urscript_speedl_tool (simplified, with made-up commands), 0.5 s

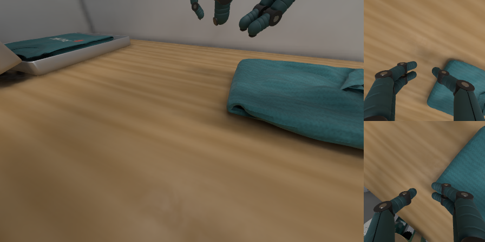R 73 9 211, -25 96 10, 94 21 28, 30, tips 0 -24 145, 12 22 146, -12 23 147. L 70 9 412, 0 99 11, 100 0 -4, 30, tips 0 24 146, 12 -23 146, -12 -24 147. Base. Head 0 42. Camera 160, 0 67 74, 100 0 0

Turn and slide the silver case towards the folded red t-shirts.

right: speedl(in_tool([0.000, 0.000, 0.000, 0.00, 0.00, 0.00]), a=5)
right: rq_move(195)
right: set_thumb([0.000, 0.000, 0.000])
right: set_index([0.000, 0.000, 0.000])
right: set_middle([0.000, 0.000, 0.000])
left: speedl(in_tool([0.000, 0.000, 0.000, 0.00, 0.00, 0.00]), a=5)
left: rq_move(194)
left: set_thumb([0.000, 0.000, 0.000])
left: set_index([0.000, 0.000, 0.000])
left: set_middle([0.000, 0.000, 0.000])
set_base([0.002, 0.019, 0.076])
set_head([0.00, 0.00])
